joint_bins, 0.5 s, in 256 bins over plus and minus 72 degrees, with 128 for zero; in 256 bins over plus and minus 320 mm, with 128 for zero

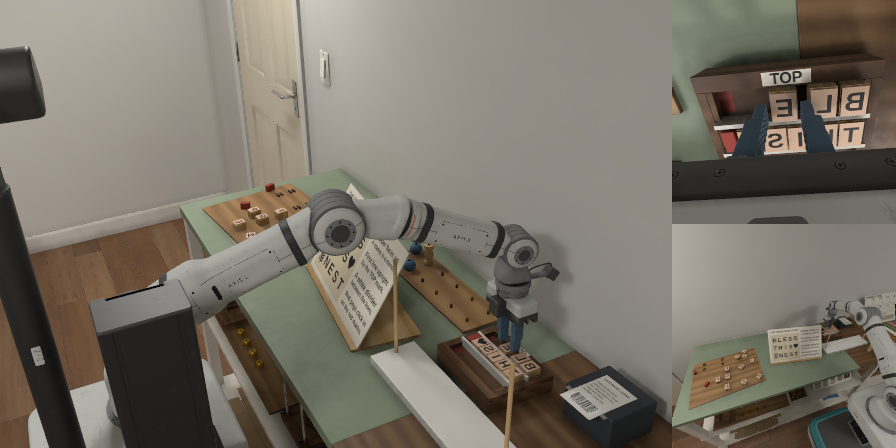R joints 101 62 52 0 66 -10, -85 -712 73, 0 -1 -100, -100 3 0, 31. Torso joints 546. Base. Camera -1032 66 978, 82 -35 -46, -42 -91 -5

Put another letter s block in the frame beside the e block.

116 107 146 127 131 109 72 128 128 128 128
